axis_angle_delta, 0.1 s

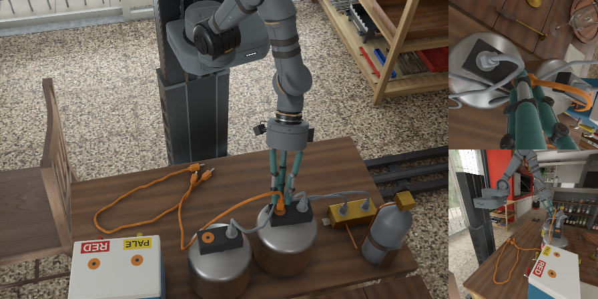R 636 -28 268, 49 -25 -83, 75 -36 55, 21. Base. Camera 1185 -429 1265, -58 25 -77, 39 92 1

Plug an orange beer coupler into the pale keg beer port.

position: 0.1 -0.2 -0.8; rotation: 0.15 0.99 0.00 0.7; gripper: 0.0
base: 0.0 0.0 0.0
